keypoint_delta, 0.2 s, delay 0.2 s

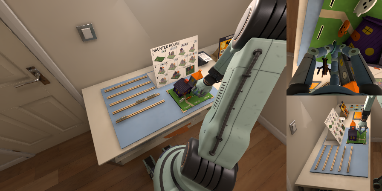R 380 635 465, -2 98 18, -43 -17 88, 1, tips 0 -10 146, 6 5 145, -6 4 146. Base. Camera 709, 0 82 57, 100 0 0

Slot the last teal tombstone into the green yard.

R503510502497498509501499501t500510495i492494495m509493494
